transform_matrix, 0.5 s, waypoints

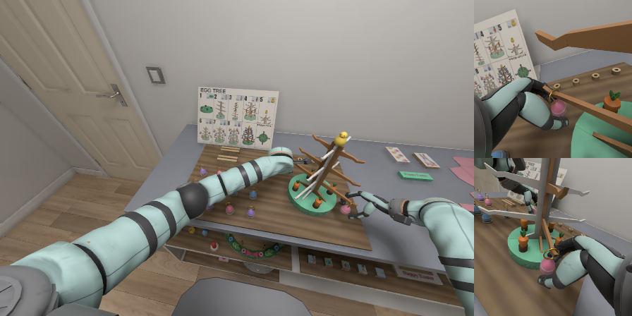R 429 -308 77, -10 51 -86, 98 21 1, 37, tips 12 14 105, 20 64 106, 6 64 105. L 592 -125 77, 12 -45 -88, -97 -25 0, 37, tips 13 -14 105, 20 -64 105, 6 -64 105. Base. Head 10 41. Camera 113 12 582, 70 13 -70, 17 -99 -1
right matrix: -0.185 0.978 -0.098 0.429 0.835 0.209 0.509 -0.308 0.518 0.012 -0.855 0.077; gripper: 0.037; thumb: 0.012 0.014 0.105; index: 0.020 0.064 0.106; middle: 0.006 0.064 0.105
left matrix: 0.222 -0.968 0.121 0.592 -0.855 -0.253 -0.453 -0.125 0.469 -0.003 -0.883 0.077; gripper: 0.037; thumb: 0.013 -0.014 0.105; index: 0.020 -0.064 0.105; middle: 0.006 -0.064 0.105
base: 0.000 0.000 0.000
head: 0.167 0.709

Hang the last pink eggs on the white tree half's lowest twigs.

right matrix: -0.205 0.965 -0.161 0.412 0.820 0.259 0.510 -0.342 0.534 -0.027 -0.845 0.181; gripper: 0.040; thumb: 0.012 0.013 0.105; index: 0.020 0.065 0.106; middle: 0.006 0.066 0.105
left matrix: 0.272 -0.953 0.135 0.581 -0.850 -0.303 -0.431 -0.024 0.451 0.003 -0.892 0.106; gripper: 0.040; thumb: 0.013 -0.013 0.104; index: 0.020 -0.066 0.105; middle: 0.006 -0.066 0.105
